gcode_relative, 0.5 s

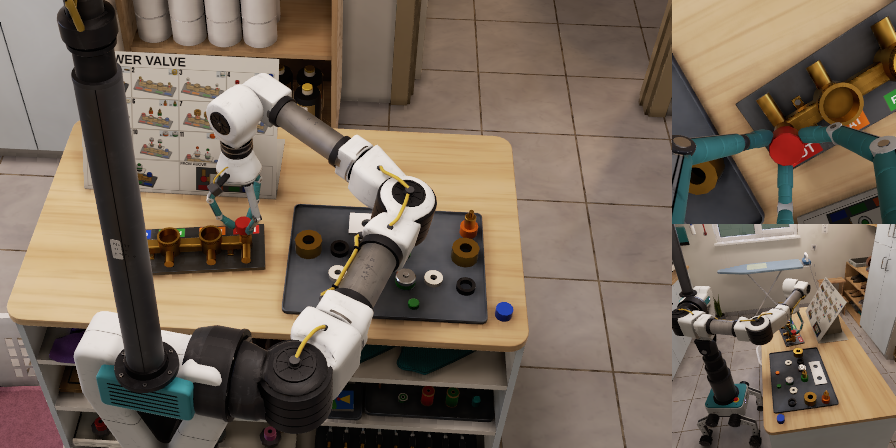R 547 31 79, 0 0 -100, 72 69 0, 27, tips 0 -18 199, 19 11 199, -17 11 199. Base. Camera -690 -415 1495, 66 14 -74, 21 -98 1

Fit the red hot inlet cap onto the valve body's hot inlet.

G91 G1 X-0.4 Y0.0 Z-5.9 A0.1 B0.1 C-7.0 S12.9
M100 (index) -1.2 0.0 -0.5
